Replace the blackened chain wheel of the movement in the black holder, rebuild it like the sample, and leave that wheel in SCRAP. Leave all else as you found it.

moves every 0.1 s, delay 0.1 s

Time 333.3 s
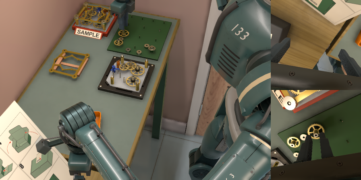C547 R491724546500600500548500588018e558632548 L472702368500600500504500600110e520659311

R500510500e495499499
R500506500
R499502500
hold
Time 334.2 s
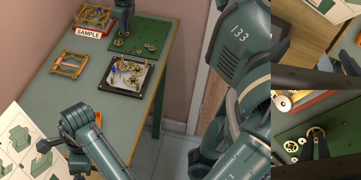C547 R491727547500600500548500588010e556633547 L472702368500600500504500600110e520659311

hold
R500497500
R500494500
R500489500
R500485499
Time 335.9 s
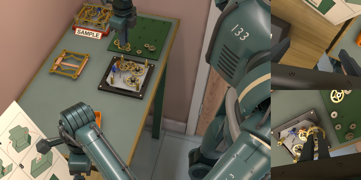C547 R492709499499600500548500588010e545629544 L472702368500600500504500600110e520659311

R501507452500500500500e465502480
R501509456
R501511466
R501511478
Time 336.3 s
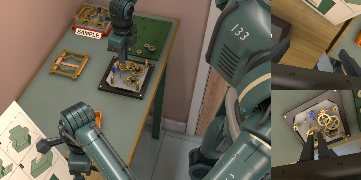C547 R492712481500600500548500588010e534630537 L472702368500600500504500600110e520659311

R500509490500500500500
R500507497
hold
hold
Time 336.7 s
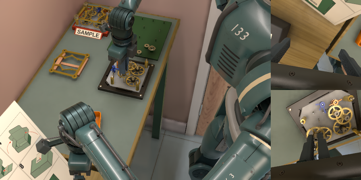C547 R492716474500600500548500588010e530632534 L472702368500600500504500600110e520659311

hold
hold
R500503500
R500506500
R500507500
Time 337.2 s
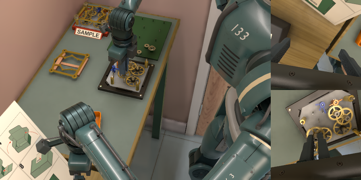C547 R492717474500600500548500588010e529633534 L472702368500600500504500600110e520659311

R500506500
R500507500
R500507500
R500505500
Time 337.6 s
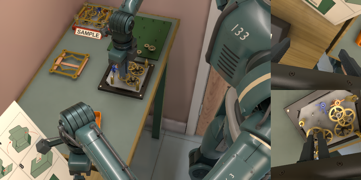C547 R492720475500600500548500588010e529635533 L472702368500600500504500600110e520659311

hold
hold
hold
R500503500
R500506500
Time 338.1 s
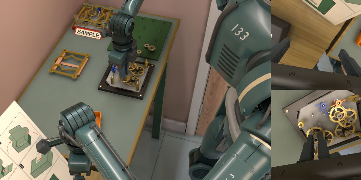C547 R492721475500600500548500588010e529635533 L472702368500600500504500600110e520659311

R500508500
R500508500
R500506500
R500503500500500500510
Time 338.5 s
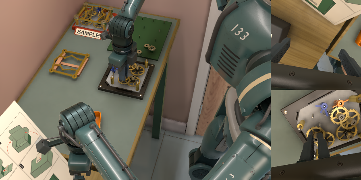C547 R492724474500600500548500588010e528637532 L472702368500600500504500600110e520659311

R500501500500500500508
hold
hold
hold
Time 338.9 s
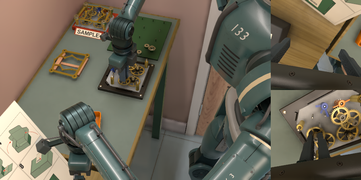C547 R492725474500600500548500588010e528637532 L472702368500600500504500600110e520659311

hold
R500499500
R500491500
R500483501
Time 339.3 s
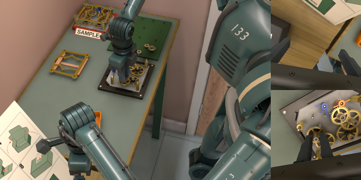C547 R492724474500600500548500588018e528636532 L472702368500600500504500600110e520659311

R499481508e507489507
R498482517e512487511
R496485530
R495489539
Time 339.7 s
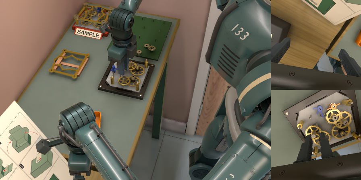C547 R491717478499600500548500588018e532632535 L472702368500600500504500600110e520659311

R495492544499500500500
R494495545
R494498545
R494500546
